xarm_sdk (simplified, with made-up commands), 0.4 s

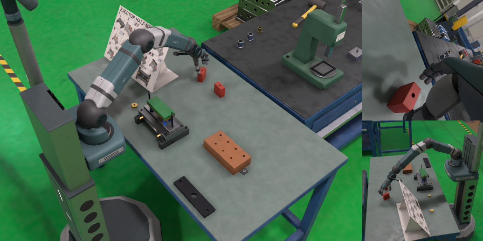R 755 169 82, 9 -18 -98, 88 47 0, 72, tips 15 3 124, 24 90 125, 7 90 125. Base. Camera -333 -1076 1411, 42 55 -72, 79 -61 -1
arm.set_servo_cartesian([754.8, 169.5, 81.9, -180.0, 11.5, 118.2])
arm.set_gripper_position(639)
arm.move_thumb(14.9, 3.0, 124.4)
arm.move_index(23.7, 90.2, 125.2)
arm.move_middle(6.6, 90.2, 125.4)
base.move(0.0, 0.0, 0.0)

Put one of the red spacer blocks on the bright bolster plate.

arm.set_servo_cartesian([754.9, 169.6, 54.1, -180.2, 12.0, 118.7])
arm.set_gripper_position(636)
arm.move_thumb(15.0, 2.9, 124.1)
arm.move_index(23.6, 90.4, 124.9)
arm.move_middle(6.6, 90.0, 125.3)
